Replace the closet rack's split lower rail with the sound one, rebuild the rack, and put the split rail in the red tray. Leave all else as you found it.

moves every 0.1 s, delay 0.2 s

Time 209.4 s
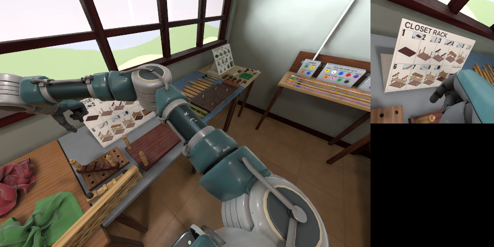C544 R388587336500600500487500599026t515519624i515576625m507544574r490540566l479539559e475542323

B497513500
hold
hold
hold
hold
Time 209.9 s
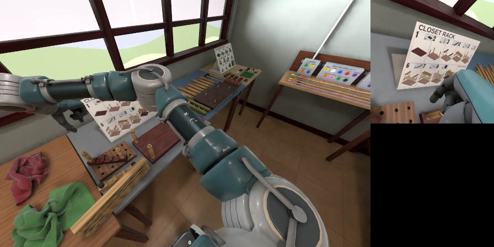C544 R388587336500600500487500599026t515519624i515576625m507544574r490540566l479539559e475542323

hold
hold
hold
hold
hold
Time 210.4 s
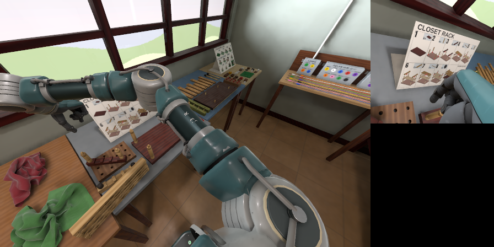C544 R388587336500600500487500599026t515519624i515576625m507544574r490540566l479539559e475542323

R500507498
R500516498
R501529498501500500500
R501539499501501500500
R501548499502501500500
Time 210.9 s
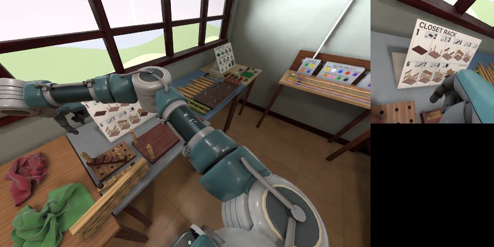C544 R387591336500600500487500599026t515519624i515576625m507544574r490540566l479539559e474544323

R500554498e496525499
R500557497
R500557498
R500557498
R499556498e493530492
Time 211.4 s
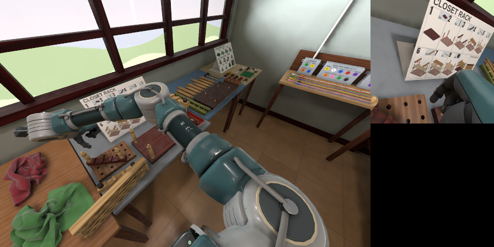C544 R388614336500600502487498599026t515519624i515576625m507544574r490540566l479539559e473555323

R499551498500501501500
R500543499
R500533498
R500522499
R500511499
